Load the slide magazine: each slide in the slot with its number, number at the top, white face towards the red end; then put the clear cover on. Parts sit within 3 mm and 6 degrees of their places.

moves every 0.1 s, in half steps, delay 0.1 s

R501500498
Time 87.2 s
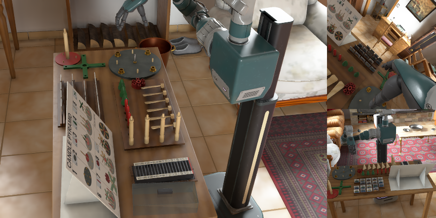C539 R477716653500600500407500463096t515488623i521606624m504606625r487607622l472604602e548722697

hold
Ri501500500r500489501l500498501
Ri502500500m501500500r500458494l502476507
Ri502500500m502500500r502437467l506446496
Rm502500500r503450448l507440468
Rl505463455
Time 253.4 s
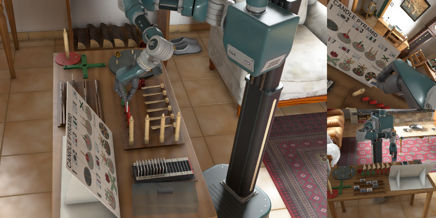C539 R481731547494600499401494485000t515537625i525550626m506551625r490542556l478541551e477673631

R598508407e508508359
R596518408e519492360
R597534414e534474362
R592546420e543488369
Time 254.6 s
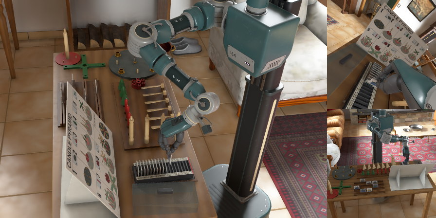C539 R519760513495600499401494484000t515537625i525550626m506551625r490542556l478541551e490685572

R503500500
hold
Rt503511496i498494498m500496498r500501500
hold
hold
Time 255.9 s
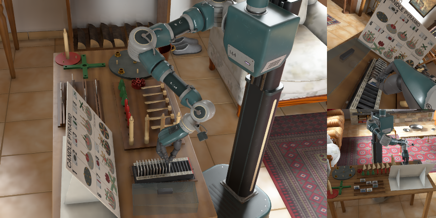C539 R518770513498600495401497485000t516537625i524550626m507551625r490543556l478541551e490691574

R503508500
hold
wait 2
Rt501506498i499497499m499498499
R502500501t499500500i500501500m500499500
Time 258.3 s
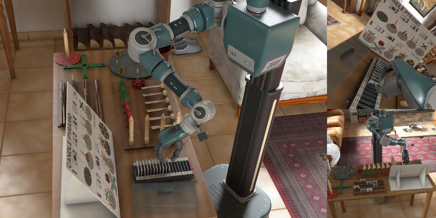C539 R518769513498600495401497485021t515529624i524564625m507565625r490541566l479539560e490691574

R475412531
R457404555
R439414577
R426432589e459438619
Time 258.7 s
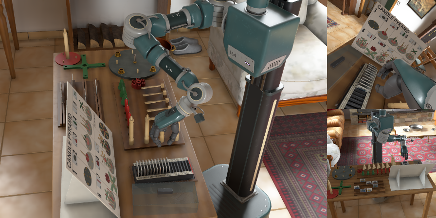C539 R512752520498600495401497485021t515529624i524564625m507565625r490541566l479539560e484680583

R420452597e467446634
R416466602502500501500
R415480603
R412490604503500503500e504490656
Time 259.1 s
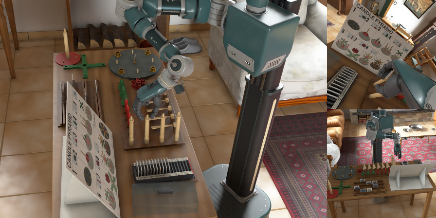C539 R495741540497600495401497485021t515529624i524564625m507565625r490541566l479539560e476669611

R413498605e519496653
R413502605e533506652
R413508605e545516646
R412512606502500501500e555522631
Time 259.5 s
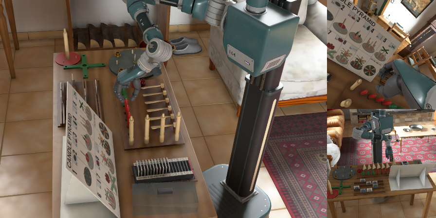C539 R476740561496600496401496485021t515529624i524564625m507565625r490541566l479539560e480669643

R415518606e561524618
R413520605502500501500
R415524603
R416526605503500503500
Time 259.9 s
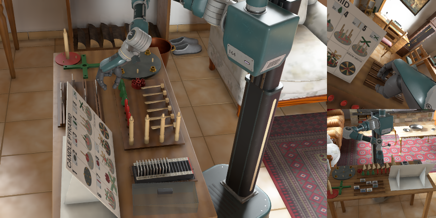C539 R458743583496600497401496485021t515529624i524564625m507565625r490541566l479539560e492673669

R416528605
R417532603
R416536602
R417538600500502503500
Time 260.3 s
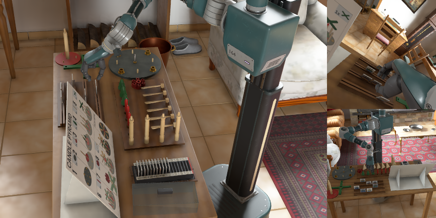C539 R439750604496600498401496484021t515529624i524564625m507565625r490541566l479539560e502678681

R417542600
R420546600502500504500
R429546589
R443542569
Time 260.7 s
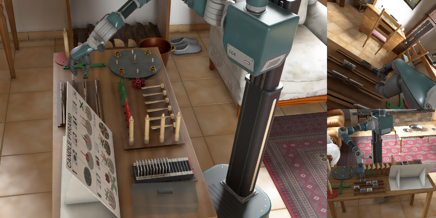C539 R421759625495600498401495485021t515529624i524564625m507565625r490541566l479539560e504679683

R462536546
R478528526502500501500
R493518512
R499508502
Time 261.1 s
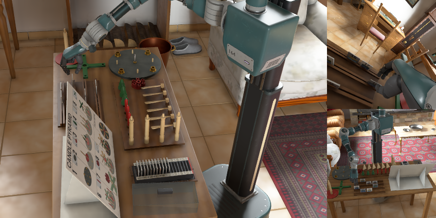C539 R411768637494600499401494485021t515529624i524564625m507565625r490541566l479539560e501680679

R503502500
R504500498
hold
hold
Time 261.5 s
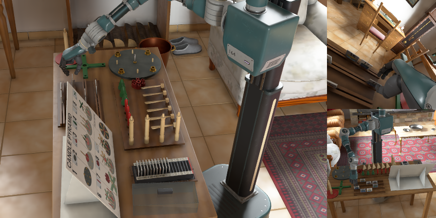C539 R411769637494600499401494485021t515529624i524564625m507565625r490541566l479539560e500680679

hold
hold
hold
R504498498
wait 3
R504506498t500504500i500495500m500495500
R505516497
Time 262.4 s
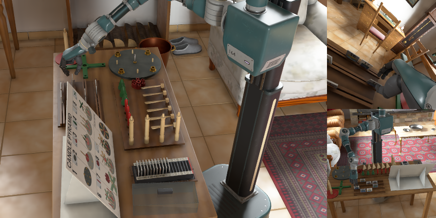C539 R411769637494600499401494485021t515529624i524564625m507565625r490541566l479539560e500680679

R504522495t500504500i499495500m500495500
R503520497t500504500i499495500m500495500
R503512500i500495500m500495500
R503504500t500504500i500494500m500495500
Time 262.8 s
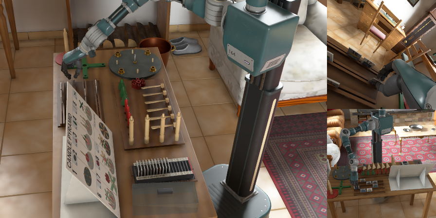C539 R411773636494600499401494485008t515534624i523557626m507558625r490541566l479539560e498681677

Rt500504500i500494500m500494500
Rt500504500
R504492498t500501500i500498499m500499499
R506484499t500504498i499498498m499498498l500500499
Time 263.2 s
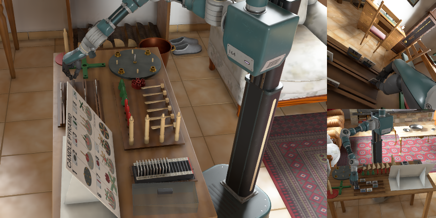C539 R411774636494600499401494485001t515537625i524552626m507553626r490541566l479539560e498681677

R504462501t501509496i499496498m499496497r500500497l500500497
R507442498500498500500t501509497l501500497
R518420481500488500500t501508498r500500497
R532412464500476500500t501507498r500500497l501501497
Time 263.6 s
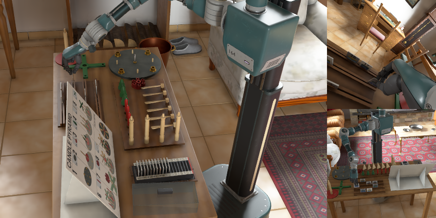C539 R412765636494600499402494483000t515538624i524552625m506552625r490541563l479539557e501680680

R555418439500458500500m500497499
R573434421500442500500r500500497l500500498
R584446408498432499500r500501497l500500498
R585452404498430499500
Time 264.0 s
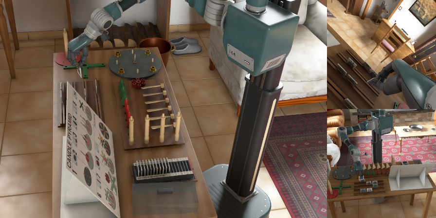C539 R424749623494600497412493452000t515538624i524552625m506553625r490541560l479539554e509679686

R586456402500430497500r500501497l500501498
R587460401501430498500
R588464399498428499500
R588466399498428499500r500501499l500501499
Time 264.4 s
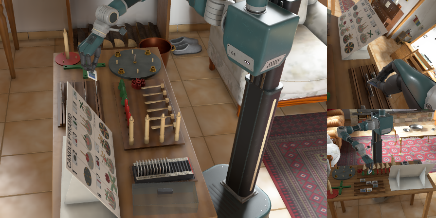C539 R441740603496600495446494416000t515538624i524552625m506553625r490542557l479540552e509678687

R588468399498428499500
R590472398500428497500e452486455
R590476398500426497500
R590478398500426500500
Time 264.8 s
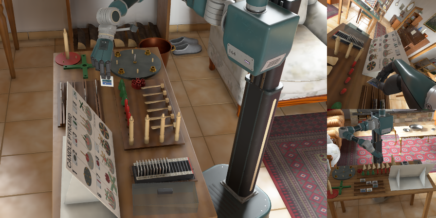C539 R459734583499600494495494400000t515538624i524552625m506553625r490542556l478541551e502677681

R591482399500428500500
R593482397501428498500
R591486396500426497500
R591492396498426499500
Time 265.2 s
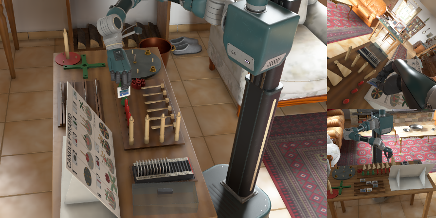C539 R478730562503600495546494412000t515538624i524552625m506553625r490542556l478541551e489675665

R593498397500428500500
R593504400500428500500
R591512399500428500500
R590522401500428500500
